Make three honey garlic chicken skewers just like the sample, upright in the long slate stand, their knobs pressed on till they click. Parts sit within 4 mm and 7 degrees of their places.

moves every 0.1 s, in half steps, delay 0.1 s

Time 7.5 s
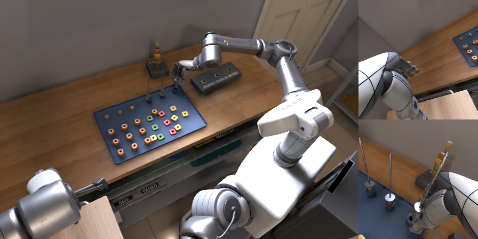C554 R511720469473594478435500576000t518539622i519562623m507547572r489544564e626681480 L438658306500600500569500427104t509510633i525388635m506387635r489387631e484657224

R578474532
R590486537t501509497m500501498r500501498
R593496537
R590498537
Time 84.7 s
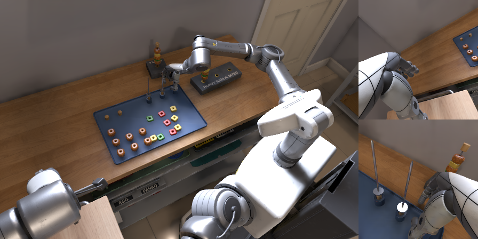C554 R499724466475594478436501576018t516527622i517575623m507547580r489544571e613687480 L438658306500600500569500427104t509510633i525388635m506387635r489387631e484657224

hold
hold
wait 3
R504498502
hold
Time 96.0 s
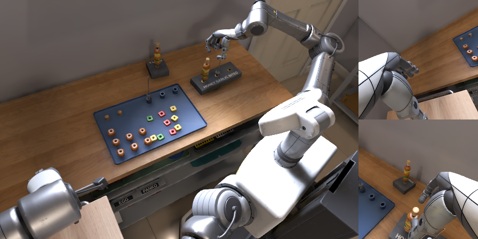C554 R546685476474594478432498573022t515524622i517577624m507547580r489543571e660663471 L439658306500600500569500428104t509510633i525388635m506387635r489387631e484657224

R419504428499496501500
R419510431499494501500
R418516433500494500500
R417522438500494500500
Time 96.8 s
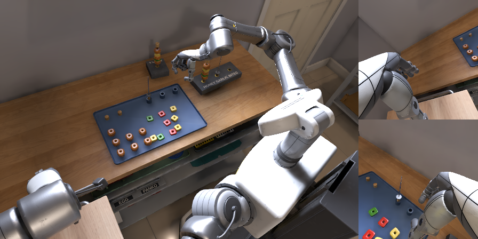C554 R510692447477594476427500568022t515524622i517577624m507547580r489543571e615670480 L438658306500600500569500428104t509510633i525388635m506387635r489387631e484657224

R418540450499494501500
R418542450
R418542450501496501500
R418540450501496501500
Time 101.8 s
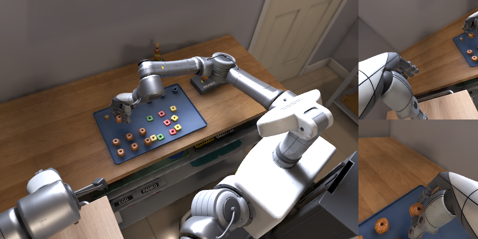C554 R453717412479594472419499559014t516529622i518572623m507548571r489545564e558683458 L438658306500600500569500427104t509510633i525388635m506387635r489387631e484657224

R589458551499504499500
R589458554500506497500
R589458554e576486539
R588458553499504499500 Le499498501
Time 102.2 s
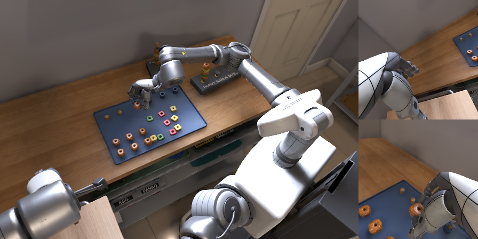C554 R471708423478594473421500562014t516529622i518571623m507548571r489545564e574678469 L439658306500600500569500427104t509510633i525388635m506387635r489387631e484657224

R589458554499504499500
R589456554500504500500
R591458553501504499500
R588458553500506497500
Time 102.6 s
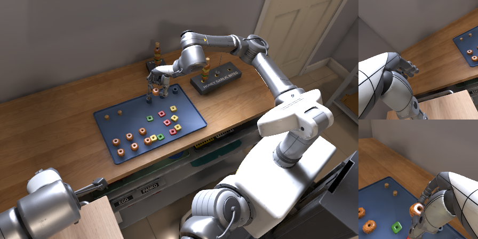C554 R490699435477594474423499564014t516529622i518571623m507548571r489545564e593674477 L439658306500600500569500427104t509510633i525388635m506387635r489387631e484657224

R589460554499506499500
R589462557499504499500
R589464557499504499500
R589468560499504499500
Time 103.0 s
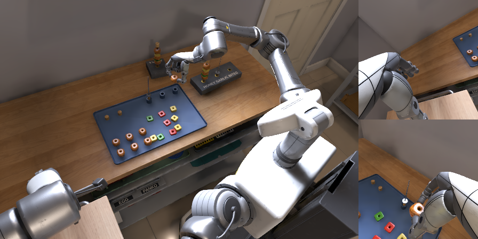C554 R508691447476594475426500567014t516529622i518571623m507548571r489545564e614669480 L438658306500600500569500427104t509510633i525388635m506387635r489387631e484657224

R587474564500504500500
R587478567500506500500
R587484570499506499500
R586490571499506499500
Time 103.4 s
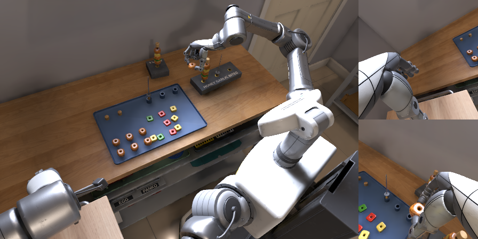C554 R527685460475594475429500570014t516529622i518571623m507548571r489545564e637666478 L439658306500600500569500427104t509510633i525388635m506387635r489387631e484657224

R581496572501506499500
R580502574501504499500
R580506576500504500500
R574512576500506500500
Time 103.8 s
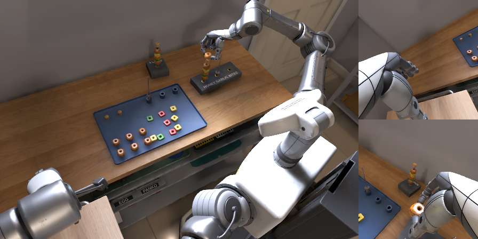C554 R544684476475594476431500573014t516529622i518571623m507548571r489545564e657664472 L439658306500600500569500427104t509510633i525388635m506387635r489387631e484657224

R568514573500506500500
R559516563500504500500
R547512549500504500500
R532508533
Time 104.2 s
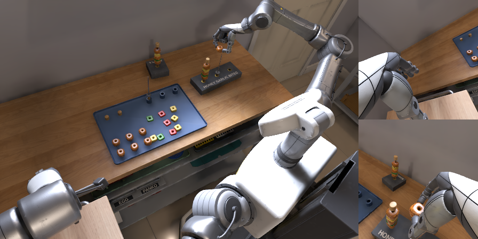C554 R558687492474594477434500575014t516529622i518571623m507548571r489545564e670661464 L439658306500600500569500427104t509510633i525388635m506387635r489387631e484657224

R520504519501502499500
R510502508
R503500503
hold
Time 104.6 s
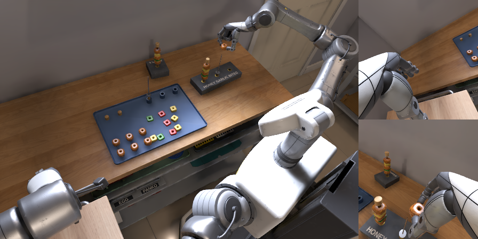C554 R563688497474594478435500576014t516529622i518571623m507548571r489545564e673660462 L439658306500600500569500428104t509510633i525388635m506387635r489387631e484657224

R501498499
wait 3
R500500497
hold
hold
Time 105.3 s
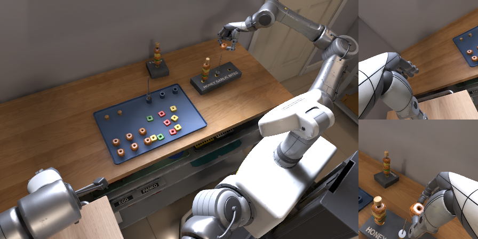C554 R563689497474594478435500576014t516529622i518571623m507548571r489545564e673660462 L439658306500600500569500427104t509510633i525388635m506387635r489387631e484657224

hold
R499502490
R497506481
R494506478
R495506480499500501500
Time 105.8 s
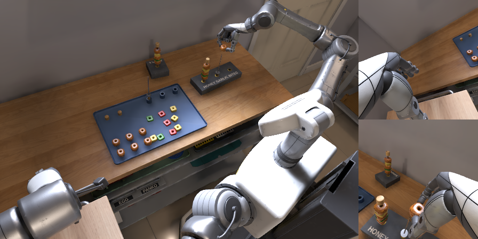C554 R562690495474594478435500576014t516529622i518571623m507548571r489545564e673660462 L439658306500600500569500427104t509510633i525388635m506387635r489387631e484657224

R498510489
R500514494
R501520499
R503526500
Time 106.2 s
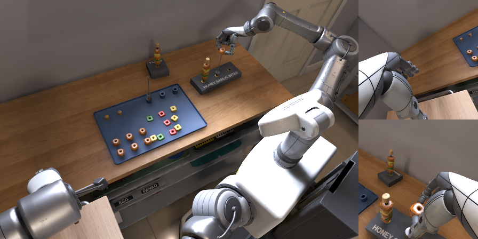C554 R561692493474594477435500576014t516529622i518571623m507548571r489545564e674660462 L439658306500600500569500427104t509510633i525388635m506387635r489387631e484657224

R503534500
R503540500
R503552500
R503566500
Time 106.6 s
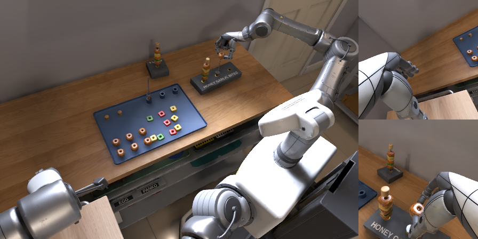C554 R562699493474594477435500576014t516529622i518571623m507548571r489545564e675662462 L439658306500600500569500427104t509510633i525388635m506387635r489387631e484657224

R501572499
R501570499
R501556499
R501542499
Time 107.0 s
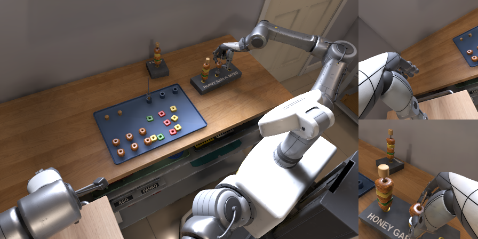C554 R562714493474594477435500576014t516529622i518571623m507548571r489545564e675667462 L439658306500600500569500427104t509510633i525388635m506387635r489387631e484657224

R501526499
R501514499
hold
hold
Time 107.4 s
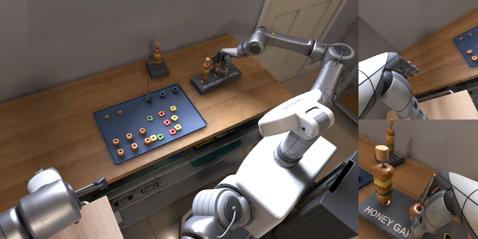C554 R562721493474594477435500576014t516529622i518571623m507548571r489545564e675670462 L439658306500600500569500427104t509510633i525388635m506387635r489387631e484657224

hold
R501500499t500502500i500498500
Rt500501500i500499500
R501502499t500499500i500501500
hold
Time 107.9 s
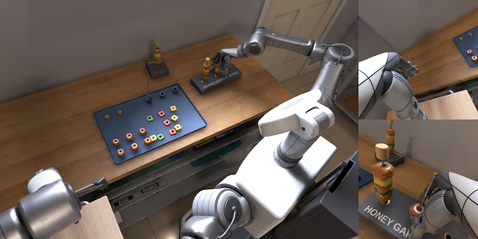C554 R562722493474594477435500576015t516529622i518572624m507548571r489545564e675670462 L439658306500600500569500428104t509510633i525388635m506387635r489387631e484657224

Rt500499500i500501500
R501494499t500498500i500501500
R501474499t500497500i500503500
R501450499m500500501r500500501
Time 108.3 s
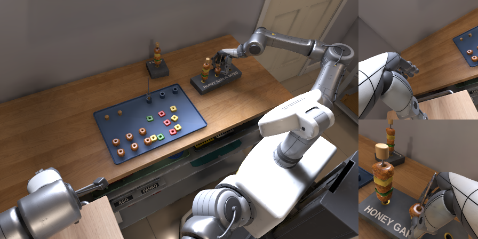C554 R562721493474594477435500576018t516527622i518574624m507548571r489545564e675670462 L439658306500600500569500427104t509510633i525388635m506387635r489387631e484657224

R501424499m500499505r500499504
R500404497i499500500m500499506r500499505
R499392496m500499506r500499505
R491392490501500499500
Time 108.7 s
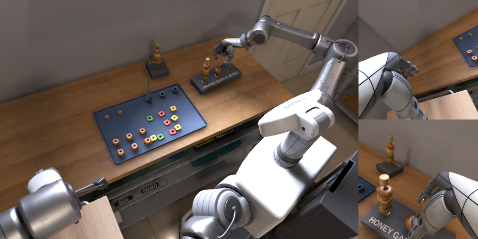C554 R561704493474594477435500576020t516525622i517576624m507547577r489544569e675664462 L439658306500600500569500427104t509510633i525388635m506387635r489387631e484657224

R466410471500504497500m500500502
R440432449502508496500r500500501
R424460437503510494500m500500501
R417480429503510494500
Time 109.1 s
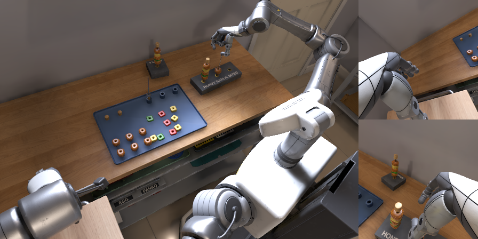C554 R553686486475595479438501579020t516525622i517576624m507547579r489543571e667663467 L439658306500600500569500428104t509510633i525388635m506387635r489387631e484657224

R417500426504510496500
R417512426504510496500
R419524428502510496500
R421534431502508496500
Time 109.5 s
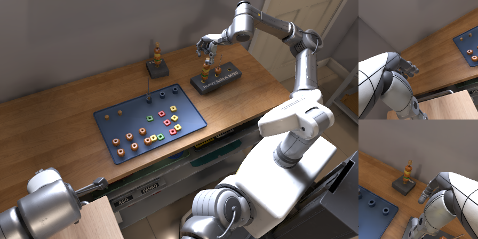C554 R534687470477596484445501583020t516525622i517576624m507547580r489543571e644665477 L439658306500600500569500428104t509510633i525388635m506387635r489387631e484657224

R423542432503508494500
R424548434504510496500
R427552437503510497500
R431554438502508496500
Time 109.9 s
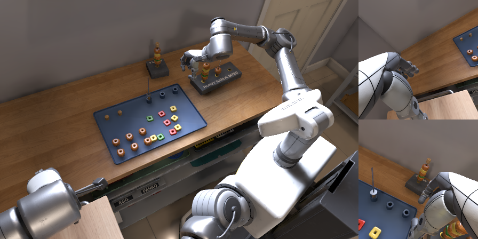C554 R517698456480597487451501587020t516525622i517576624m507547580r489543571e618668480 L438658306500600500569500428104t509510633i525388635m506387635r489387631e484657224

R431556438503508494500
R431558438504508496500
R431558438503508497500
R431556438503508497500
